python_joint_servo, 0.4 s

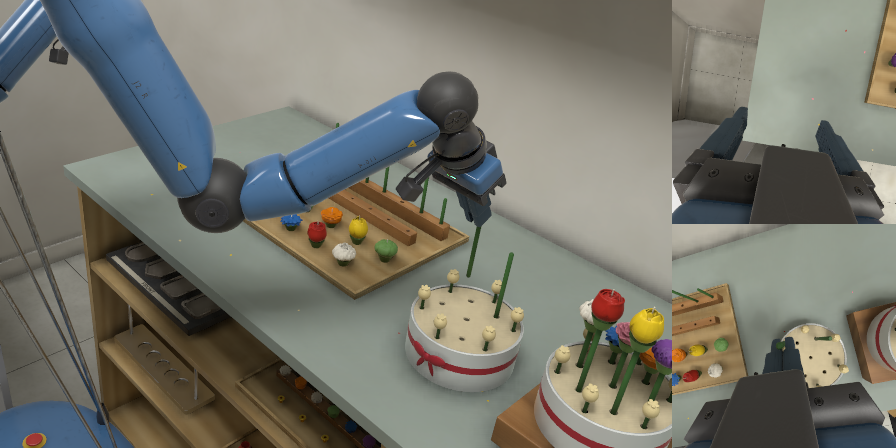R joints 42 22 103 18 -99 -30, 528 -526 219, 50 -4 -87, -9 -100 0, 5. L joints 4 -12 141 0 -105 -6, 400 238 194, 41 3 -91, -2 -100 -4, 94. Torso joints 705. Base. Camera -297 -1005 739, 63 58 -52, 71 -70 8
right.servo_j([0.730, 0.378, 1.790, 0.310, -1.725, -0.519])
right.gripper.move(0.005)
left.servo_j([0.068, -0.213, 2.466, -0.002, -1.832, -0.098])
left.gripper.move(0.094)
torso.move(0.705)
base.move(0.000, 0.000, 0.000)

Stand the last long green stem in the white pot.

right.servo_j([0.771, 0.376, 1.743, 0.322, -1.689, -0.568])
right.gripper.move(0.000)
